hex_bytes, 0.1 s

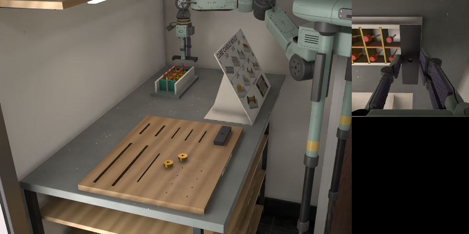R 25 562 1924, 0 100 -1, 35 1 94, 34. Base. Camera 690, -1 42 91, 100 3 0

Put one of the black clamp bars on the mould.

7FD7FC800800800800FD47FC805802
